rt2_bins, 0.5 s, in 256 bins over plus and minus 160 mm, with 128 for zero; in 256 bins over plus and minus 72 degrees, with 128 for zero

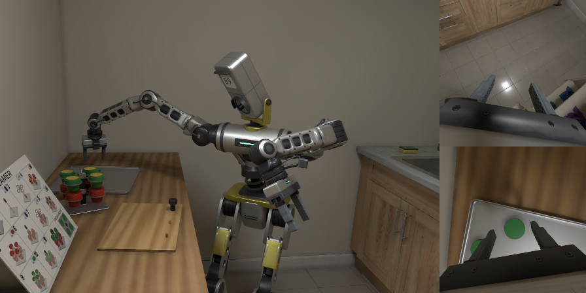R 81 -805 74, -22 -26 -94, -78 63 1, 74. L 572 298 179, 11 58 -81, 98 -19 0, 72. Base. Camera 1516 439 607, -90 -36 -24, -38 92 4

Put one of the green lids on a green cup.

0 129 131 103 128 128 127 84 128 128 128 128 128 128 89 128 128 128
